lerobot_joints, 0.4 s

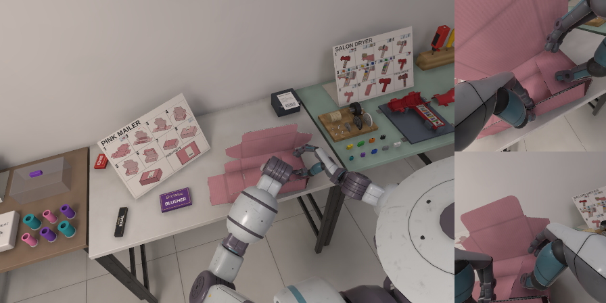R joints 24 40 -33 117 -8 -32 101, 678 -107 967, 51 68 -52, 86 -38 34, 55, tips 22 20 153, 30 96 155, 6 96 155. L joints 48 22 -46 110 19 -96 46, 639 21 913, -13 2 -99, -99 4 13, 0, tips 21 -47 153, 30 -63 155, 6 -66 153. Torso joints 535. Base. Camera -27 309 2029, 63 -12 -77, -31 -94 -11
{"right_j1.pos": 24.2, "right_j2.pos": 40.1, "right_j3.pos": -32.7, "right_j4.pos": 117.2, "right_j5.pos": -7.8, "right_j6.pos": -32.2, "right_j7.pos": 100.7, "right_grip.pos": 46, "right_thumb_x.pos": 22.0, "right_thumb_y.pos": 20.0, "right_thumb_z.pos": 153.3, "right_index_x.pos": 29.7, "right_index_y.pos": 95.5, "right_index_z.pos": 154.8, "right_middle_x.pos": 6.0, "right_middle_y.pos": 95.9, "right_middle_z.pos": 154.6, "left_j1.pos": 48.2, "left_j2.pos": 22.3, "left_j3.pos": -45.7, "left_j4.pos": 110.2, "left_j5.pos": 18.9, "left_j6.pos": -96.2, "left_j7.pos": 46.5, "left_grip.pos": 0, "left_thumb_x.pos": 20.6, "left_thumb_y.pos": -46.8, "left_thumb_z.pos": 152.9, "left_index_x.pos": 30.1, "left_index_y.pos": -62.7, "left_index_z.pos": 154.5, "left_middle_x.pos": 5.5, "left_middle_y.pos": -66.3, "left_middle_z.pos": 152.8, "t1.pos": 535.2, "forward.pos": 0.0, "left.pos": 0.0, "turn_left.pos": 0.0}

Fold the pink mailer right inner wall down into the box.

{"right_j1.pos": 44.2, "right_j2.pos": 48.5, "right_j3.pos": -45.8, "right_j4.pos": 114.2, "right_j5.pos": 34.8, "right_j6.pos": -41.4, "right_j7.pos": 69.3, "right_grip.pos": 49, "right_thumb_x.pos": 19.4, "right_thumb_y.pos": 16.1, "right_thumb_z.pos": 153.5, "right_index_x.pos": 30.4, "right_index_y.pos": 95.4, "right_index_z.pos": 154.2, "right_middle_x.pos": 6.0, "right_middle_y.pos": 96.3, "right_middle_z.pos": 154.1, "left_j1.pos": 48.0, "left_j2.pos": 22.3, "left_j3.pos": -45.9, "left_j4.pos": 109.7, "left_j5.pos": 18.7, "left_j6.pos": -95.7, "left_j7.pos": 46.4, "left_grip.pos": 0, "left_thumb_x.pos": 25.6, "left_thumb_y.pos": -78.3, "left_thumb_z.pos": 139.3, "left_index_x.pos": 28.5, "left_index_y.pos": -41.3, "left_index_z.pos": 144.6, "left_middle_x.pos": 6.2, "left_middle_y.pos": -58.9, "left_middle_z.pos": 149.6, "t1.pos": 533.3, "forward.pos": 0.0, "left.pos": -0.1, "turn_left.pos": 0.0}
